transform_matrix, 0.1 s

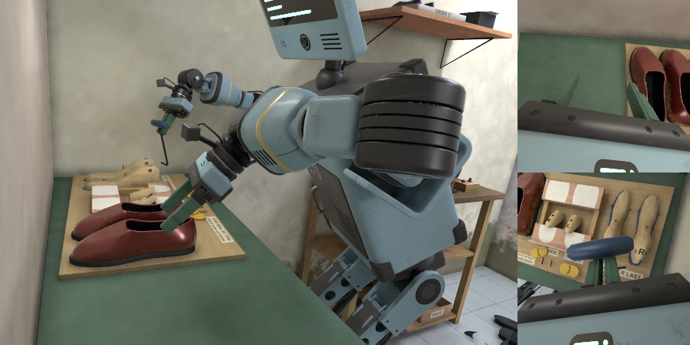R 527 -399 203, 42 38 -83, 62 -79 -4, 5. L 489 236 167, 66 2 -75, 4 -100 0, 78. Base. Camera 485 849 423, -23 -94 -26, -97 21 11
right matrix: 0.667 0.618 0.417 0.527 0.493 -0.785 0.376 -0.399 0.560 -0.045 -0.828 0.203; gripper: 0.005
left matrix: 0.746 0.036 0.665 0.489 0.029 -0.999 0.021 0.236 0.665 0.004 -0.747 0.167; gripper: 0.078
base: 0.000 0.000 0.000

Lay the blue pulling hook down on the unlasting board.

right matrix: 0.581 0.785 0.214 0.510 0.717 -0.618 0.322 -0.398 0.385 -0.034 -0.922 0.178; gripper: 0.000
